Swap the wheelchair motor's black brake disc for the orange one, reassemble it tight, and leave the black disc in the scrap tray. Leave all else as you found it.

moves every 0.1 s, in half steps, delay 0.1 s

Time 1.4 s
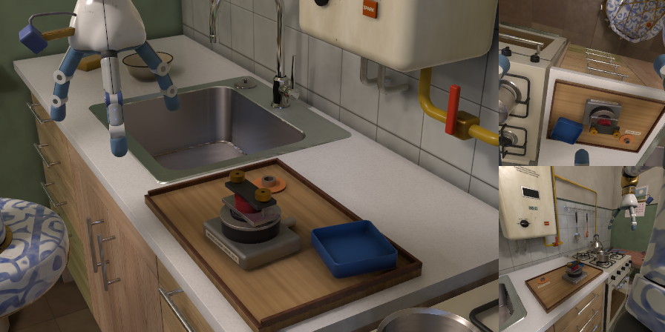C527 R459580439500600500479500598142t500418647i571541647m429541647e389544469

hold
B502495500
B506484500
B512469500
B518456500
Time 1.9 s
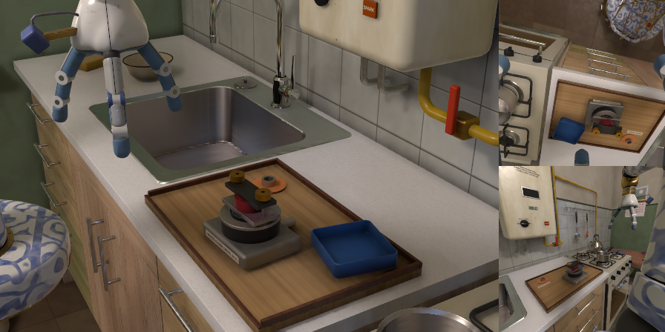C527 R461580436500600500479500598142t500418647i571541647m429541647e390544467

B521450500
B521449500
B518455500
B513467500
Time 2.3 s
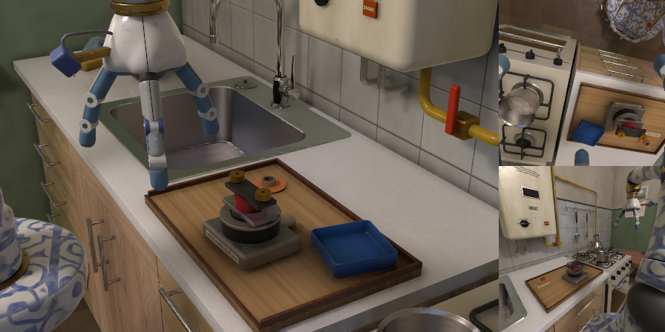C527 R474580416500600500479500598142t500418647i571541647m429541647e402544449

B507482500
hold
hold
hold
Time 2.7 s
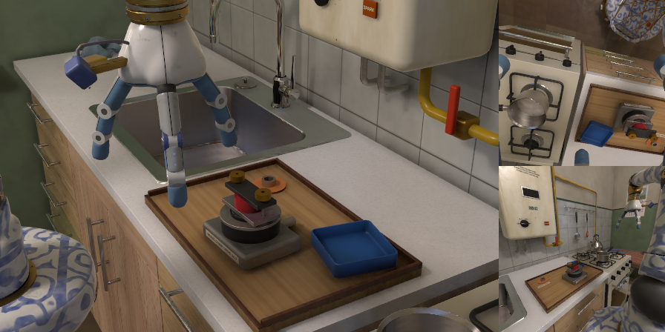C527 R478580410500600500479500598142t500418647i571541647m429541647e408545440

hold
hold
hold
R500500502500508500500t500503500i497498500m503499500
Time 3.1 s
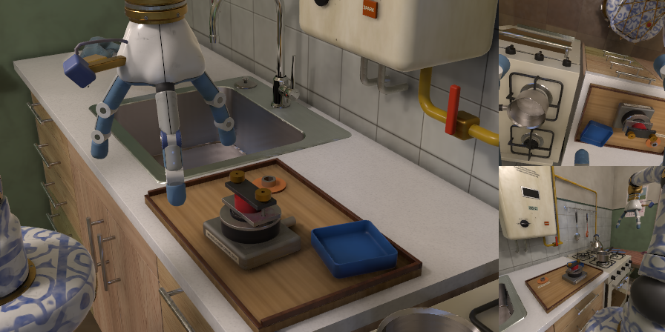C527 R478580411500600500479500598142t500418647i571541647m429541647e408544441

R500502502500514500500t500509500i493496500m507496500
R500500502500512500500t500512500i490494500m510494500
Rt500510500i491495500m509494500
Rt500507500i491495500m509495500
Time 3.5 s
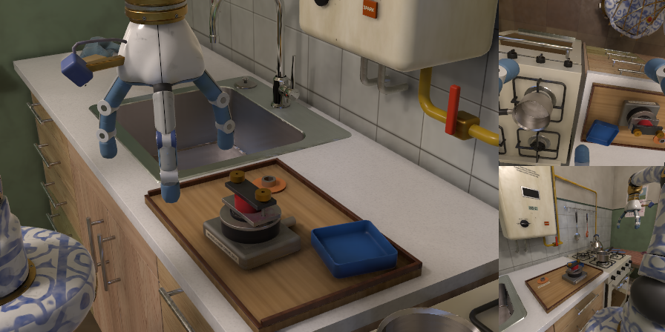C527 R478580411500600500487500599127t500429647i562536647m438536647e408544441

R500500500t500506500i491495500m509495500
Rt500505500i491495500m509495500
Rt500506500i491495500m509495500
R502502504500502500500t500507500i491495500m509495500
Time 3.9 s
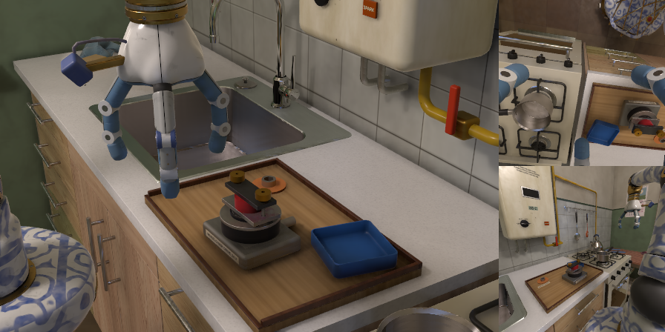C527 R478580411500600500487500599105t500437647i551530647m449530647e408544441

R506504506500508500500t500508500i491494500m509495500
R511506512500514500500t500508500i490494500m510494500
R515508515500518500500t500508500i490494500m510494500
R517512519500524502500t500508500i490494500m510494500
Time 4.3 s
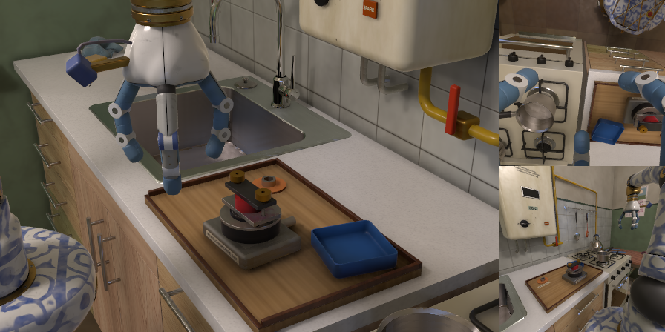C527 R479581413500600500493500600082t500446647i540523647m460523647e408544442

R521514523500530502500t500508500i489494500m511494500
R523516527500536502500t500510500i489494500m511494500
R525518533500540500500t500512499i489494499m511493499
R528522537500544500500t500512499i495497499m505497499
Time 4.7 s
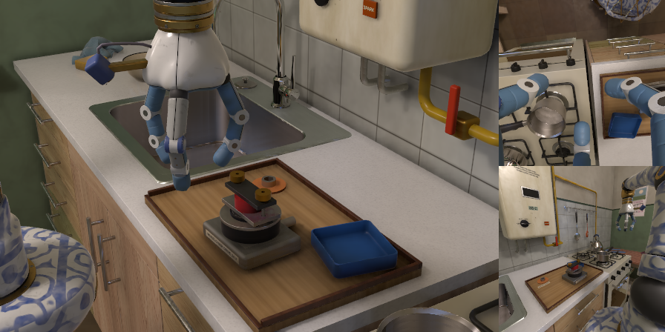C527 R483584417498600500513500599059t500455647i530517647m470517647e411544443

R530524543500550500500t500513500i495497500m505497500
R532524547500554502500t500512500
R530526551498558502500t500504498i491495497m509495497
R530528555498562502500t500516493i476486487m524486487
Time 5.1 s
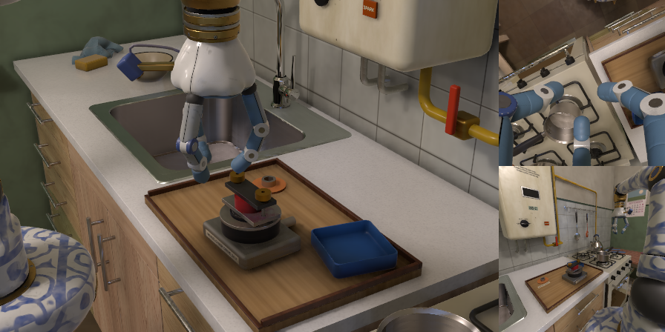C527 R490590427497600500551501586036t500473647i522513647m478513647e414544445

R529528559498568500500t500503499i496498498m504498498e519498527
R529530563498572500500t500511497i490494495m510494495e519498531
R527532565498572500500t500494504i514508507m486508507e517498529
R525532567498576500500e517498527
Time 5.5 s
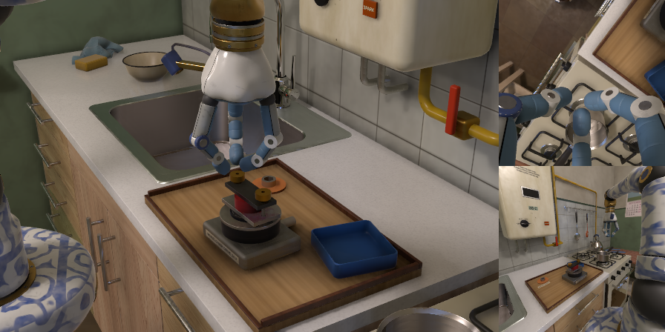C527 R496596439496600500586503551010t500482643i509505641m491505641e418544450

R523532569498578500500e515498527
R519532571498580500500e513498529
R515532573496582500500
R511532572496582500500
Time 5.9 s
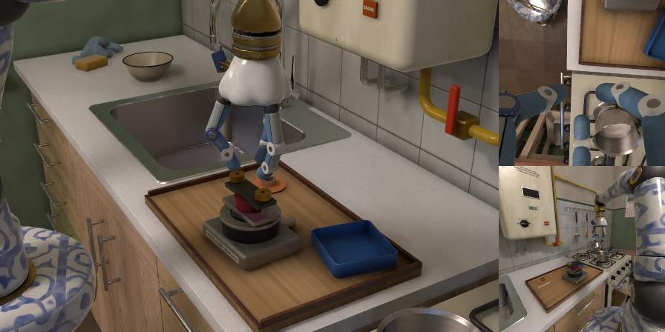C527 R500603454495600500600504497033t500475646i521512647m479512647e422544456

R509532572496584498500
R507530572498584498500e504498536
R503528572498584498500
R499528570496582498500
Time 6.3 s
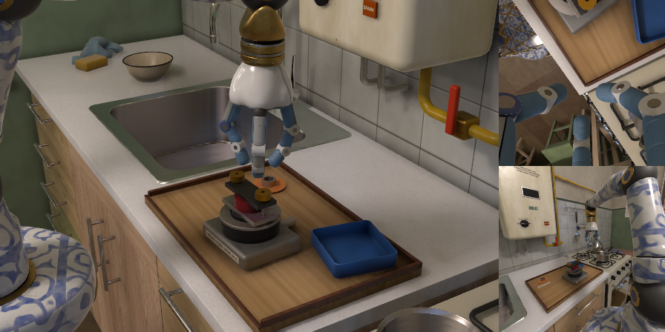C527 R502610469495600499580503440034t500475647i521512647m479512647e424544463

R497528566496582498500
R495526564498580496500e497498532
R493526562498578496500e496496534
R491524560498576496500e495496530
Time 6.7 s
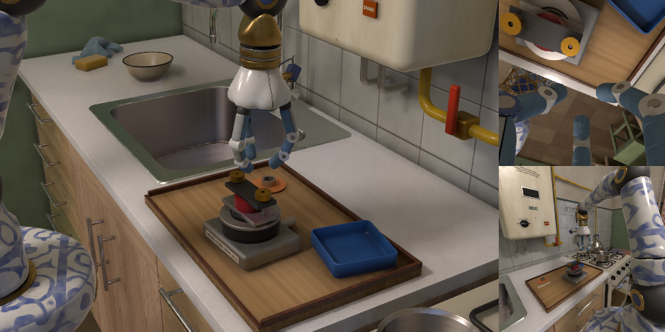C527 R502616483497600499534500406034t500475647i521512647m479512647e424544469

R490522556500574498500e495498526
R488520551500570498500e493500524
R488518549500566496500e493498522
R486516547500564496500e491498520
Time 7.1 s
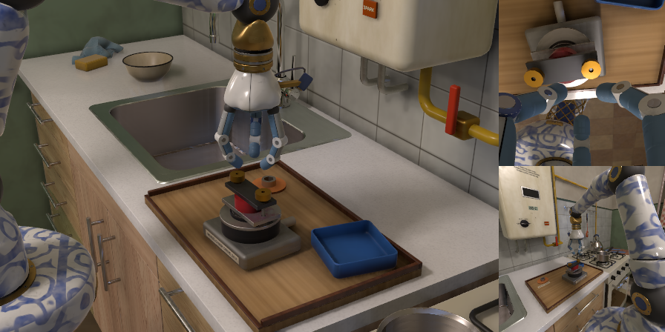C527 R499621495497600499483499402034t500475647i521512647m479512647e424543475

R488514541500560498500e493498520
R488514537500554498500
R489514533500546498500
R489510529500542498500
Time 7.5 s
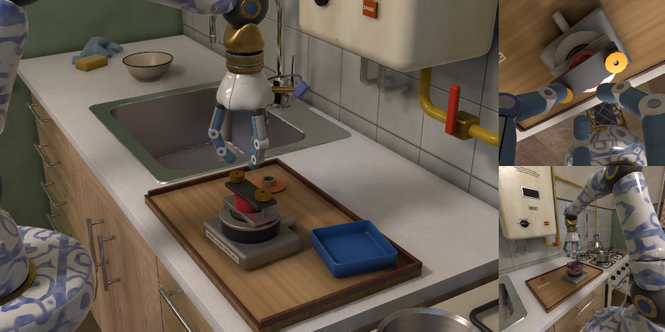C527 R497624503499600499444499417034t500475647i521512647m479512647e422543479

R489510525502538498500
R491508520502532500500
R493506516500526500500
R495504514500518500500
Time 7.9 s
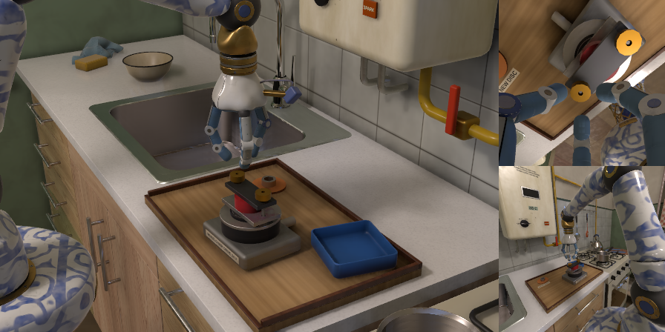C527 R495626508500600500425500434034t500475647i521512647m479512647e421543481

R496502510500512500500e494500510
R498502504500508500500
hold
hold
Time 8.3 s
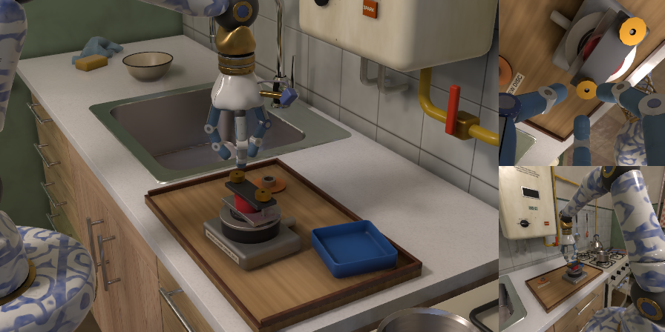C527 R494627510500600500419500441034t500475647i521512647m479512647e421543483

R498500498
R496510496500506500500
R494520494500514498500
R496526494500516498500
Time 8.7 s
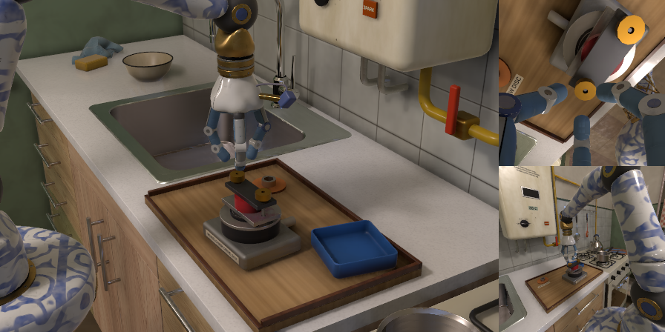C527 R494627510500600500419500442034t500475647i521512647m479512647e420543483

R498530496502512500500
R500528498502506500500
R500526498
hold
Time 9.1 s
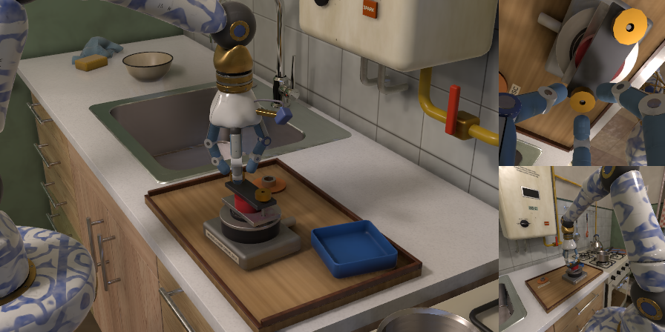C527 R493634509500600501414501449034t500475647i521512647m479512647e421543483

R498504500
hold
R500500500t500505500i495497500m505497500
hold
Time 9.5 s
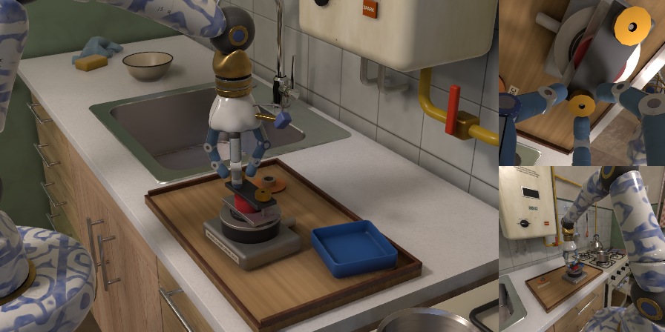C527 R493635509501600501414501449033t500475647i521512647m479512647e421543483

Rt500505500i495497500m505497500
Rt500505500i495497500m505497500
Rt500505500i499500499m501500499
Rt500506497i490494495m510495495
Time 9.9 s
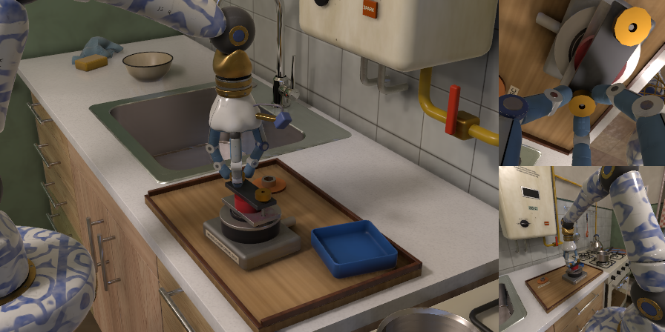C527 R493635509501600501414501449024t500481647i517510648m482510648e421543483

Rt500513493i481489489m519489489
Rt500518489i475485483m526485483
Ri476486484m525486484
Rt500517491m525487484
Ri476487485
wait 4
R498496500
hold
hold
R500496500500486500500
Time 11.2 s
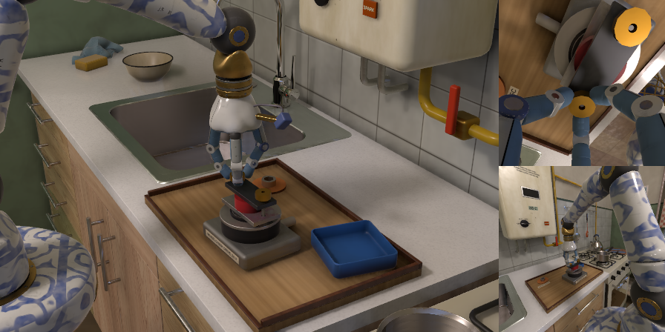C527 R493635509500600501414501449020t500482646i516509646m483509646e421543483

R500496500500468500500
R498496500498448500500i476488485m526489484
R498496500498432500500
R500496500500412500500
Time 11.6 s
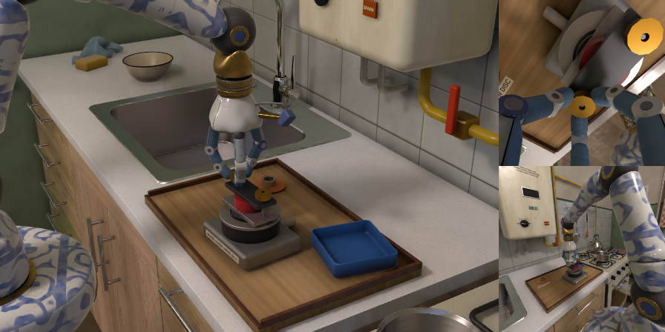C527 R493635509500600500426500433020t500483646i515510646m482507646e422543483

R500496500500394500500i479483485m527492484
R498496498500388500500i481480485m529494484
R498496498500386500500i483479485m529495484
R500496500500384500500
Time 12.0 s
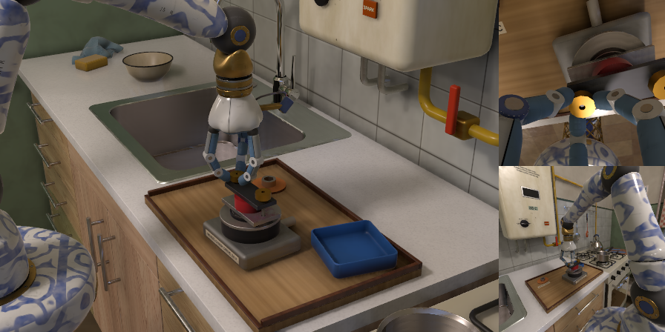C527 R493635509500600500487500401020t500483646i513512646m482506646e422543481

R500496500500384500500
R502498500500384500500i478483484m525491485
R502498500500384500500
R502496502500386500500
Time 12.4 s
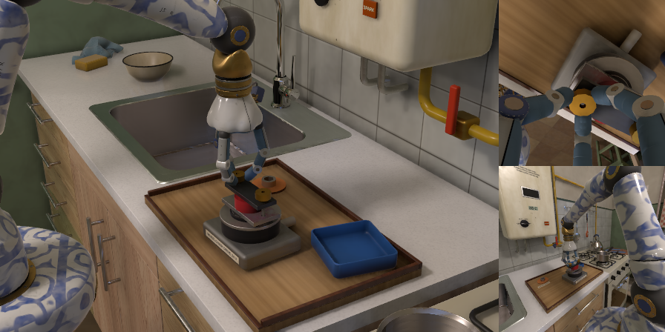C527 R493635509500600500565500424020t500483646i517509646m486510646e423543479

R502498502500386500500
R502498502500386500500
R502498502500386500500i476484484m523490486
R500498502500386500500
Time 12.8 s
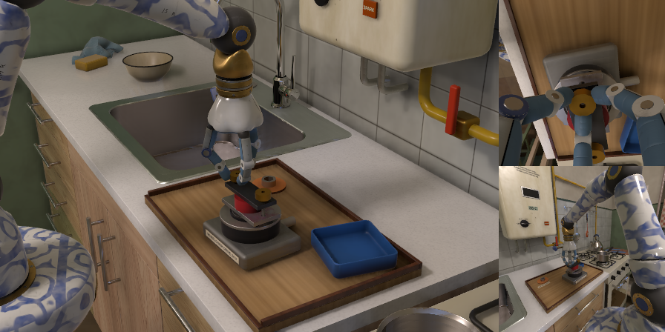C527 R493635508500600500600500496020t500482646i517509646m486510646e424544477

R500498502498384500500
R500498502498386500500e509502484
R498498502500386500500
R498498502500386500500
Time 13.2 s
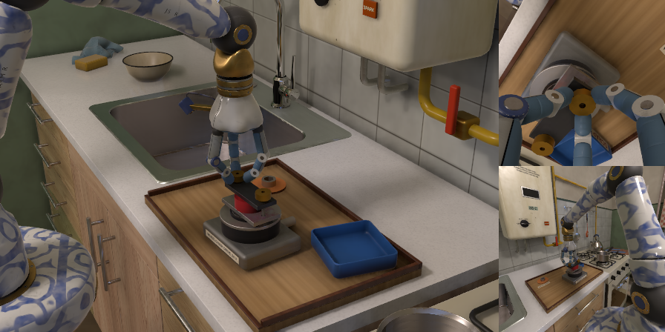C527 R493635508500600499570501571020t500482646i516509646m486510646e425544475

R498498502500384500500m522489487
R498498502500386500500
R498498500500386500500
R498498500498386500500
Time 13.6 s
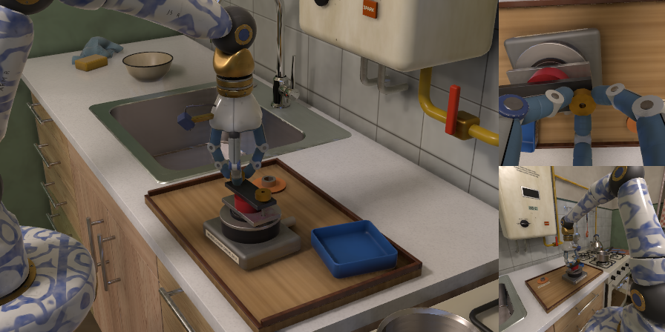C527 R493635509500600500496500600020t500482646i516509646m486509646e426544472

R498498500498386500500
R498498500500384500500
R498498500500384500500
R498498498500386500500e513508473
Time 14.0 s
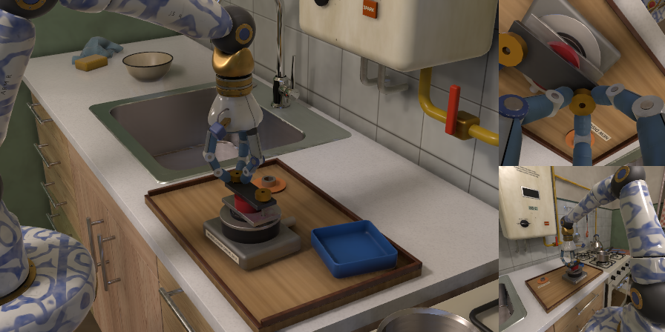C527 R493635509500600500423501564020t500482646i516509646m486509646e428545469

R500498498500390500500
R500498498500414500500
R500498500500442500500
R500498498500472500500
